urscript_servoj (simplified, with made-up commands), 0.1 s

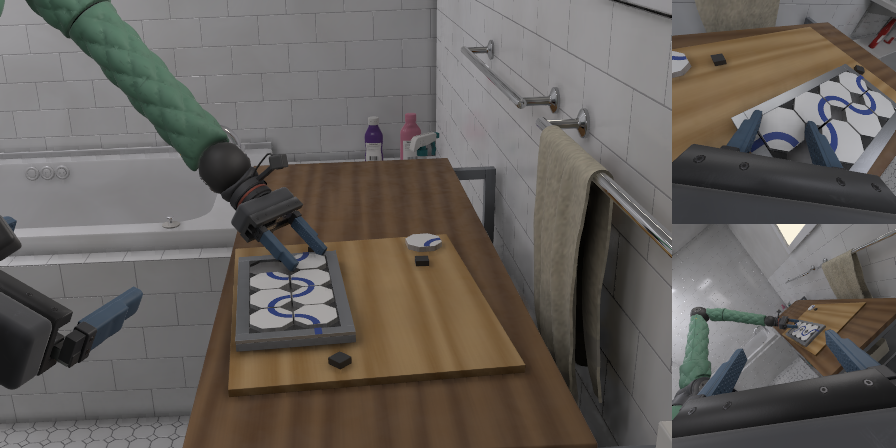R joints 46 24 -14 125 -83 70 12, 629 -49 1151, 8 99 -10, 91 -11 -41, 110. L joints -5 126 -32 118 -122 -18 43, 648 596 887, 74 -38 -56, -46 -89 0, 60. Torso joints 512. Base. Camera 970 -573 1404, -21 91 -36, 98 21 -4
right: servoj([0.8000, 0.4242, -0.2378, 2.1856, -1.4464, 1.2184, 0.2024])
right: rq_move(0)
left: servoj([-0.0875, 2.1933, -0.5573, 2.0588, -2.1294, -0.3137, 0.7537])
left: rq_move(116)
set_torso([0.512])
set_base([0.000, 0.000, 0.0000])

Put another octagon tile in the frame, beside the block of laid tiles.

left: servoj([-0.0911, 2.1941, -0.5541, 2.0576, -2.1292, -0.3145, 0.7562])
left: rq_move(93)
set_base([0.000, 0.000, -0.0002])
